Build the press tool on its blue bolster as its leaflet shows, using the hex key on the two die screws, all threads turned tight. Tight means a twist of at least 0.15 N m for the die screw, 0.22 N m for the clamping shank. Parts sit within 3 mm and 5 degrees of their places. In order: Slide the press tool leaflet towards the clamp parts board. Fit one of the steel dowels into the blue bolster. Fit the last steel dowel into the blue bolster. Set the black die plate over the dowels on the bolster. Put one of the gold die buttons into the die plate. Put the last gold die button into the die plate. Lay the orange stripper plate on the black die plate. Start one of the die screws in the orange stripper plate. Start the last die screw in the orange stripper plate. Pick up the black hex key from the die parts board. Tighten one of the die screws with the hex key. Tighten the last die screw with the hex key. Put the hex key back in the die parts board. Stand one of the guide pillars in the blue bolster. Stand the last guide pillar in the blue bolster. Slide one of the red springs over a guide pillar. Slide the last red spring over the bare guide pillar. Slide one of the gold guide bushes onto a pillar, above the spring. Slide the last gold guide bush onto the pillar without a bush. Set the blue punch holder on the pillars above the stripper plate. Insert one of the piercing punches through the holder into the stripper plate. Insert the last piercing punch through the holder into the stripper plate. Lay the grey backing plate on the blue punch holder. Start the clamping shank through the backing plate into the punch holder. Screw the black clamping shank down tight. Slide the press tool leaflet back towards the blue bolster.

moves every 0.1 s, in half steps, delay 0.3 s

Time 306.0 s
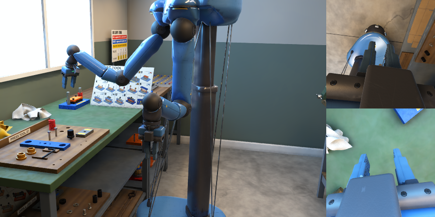C514 R354591717475595519563501577047e439574711 L489630542500600499404500528021e521593612

R504504394497466494500
R507508393497466494500
R508508394499466493500
R507510395499466493500
R506512395499466493500
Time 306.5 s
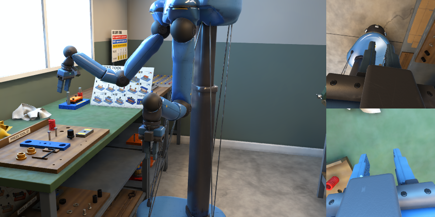C514 R356592688474596509535501594047e439573701 L489630542500600499404500528021e521593612

R506514395500466496500
R507518397500466496500
R508524398500468496500
R505530401498468499500
R504540407499470502500
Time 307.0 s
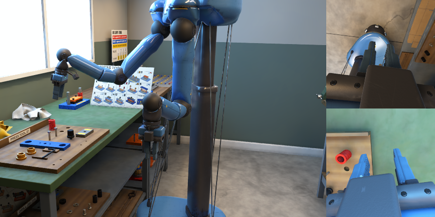C514 R357595658479598501503500600047e437568689 L489630542500600499404500528021e521593612

R505550426498476504500
R503554447498482504500
R501546471
R501530489
R500514500
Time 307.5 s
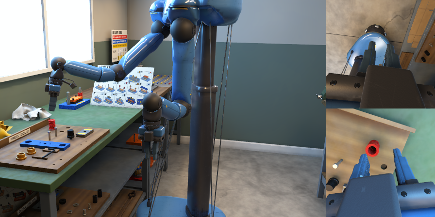C514 R359606632480598496475499597047e436562678 L489630542500600500404500528021e521593612

R499504502498498499500
hold
R500498500
hold
R500506500
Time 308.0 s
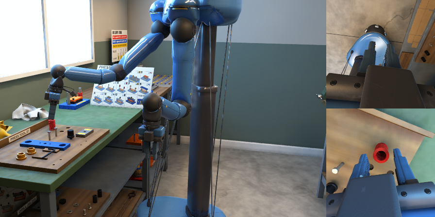C514 R359613628480598494470500596047e437561676 L489630542500600500404500528021e521593612

R500514500
R500524500
R500532500
R500528500
R500518500
